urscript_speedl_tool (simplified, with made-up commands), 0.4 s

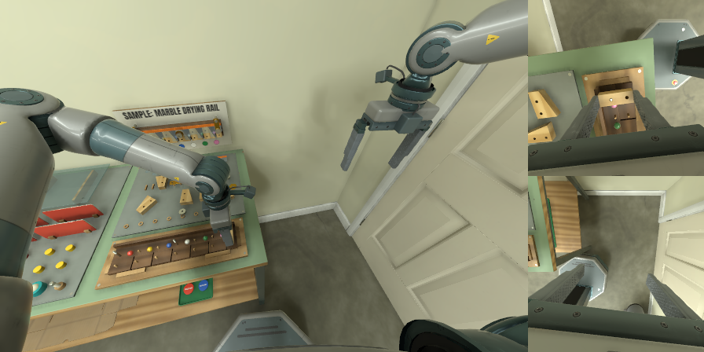R 290 323 361, 0 100 0, 100 0 7, 128. L -118 540 274, 0 100 0, 22 0 -98, 69. Base. Camera 600, 0 72 70, 100 0 0

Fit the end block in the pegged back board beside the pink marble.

right: speedl(in_tool([0.000, 0.000, 0.000, 0.00, 0.00, 0.00]), a=5)
right: rq_move(0)
left: speedl(in_tool([0.001, 0.000, 0.019, 0.00, 0.00, 0.00]), a=5)
left: rq_move(137)
set_base([0.000, 0.000, 0.000])
